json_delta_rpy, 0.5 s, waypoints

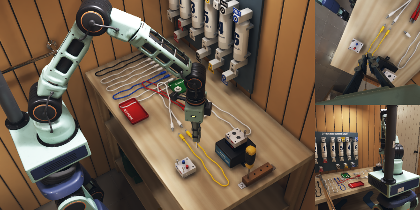R 454 -249 1002, 0 0 -100, 70 71 0, 7. Base. Camera -32 -977 2037, 31 64 -70, 86 -50 -9

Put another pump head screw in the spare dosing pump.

{"arm": {"position": {"x": 137.7, "y": -29.6, "z": 44.9}, "rotation": {"roll": -0.1, "pitch": -0.1, "yaw": 0.0}, "grip": 0.00}, "base": {"forward": 0.0, "left": -0.2, "turn_left": 0.0}}
